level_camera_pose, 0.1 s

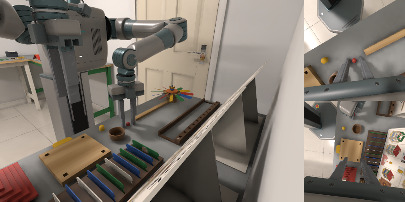R -207 144 377, 0 100 0, 78 -1 -62, 50. L -93 341 578, 0 100 0, 86 0 52, 34. Base. Camera 356, 1 39 92, 100 -2 0
R448536344500600500578499438050 L477585395500600500586500552034 B500500500

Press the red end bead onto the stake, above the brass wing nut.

R448536344500600500578500438050 L477586395500600500586500552000
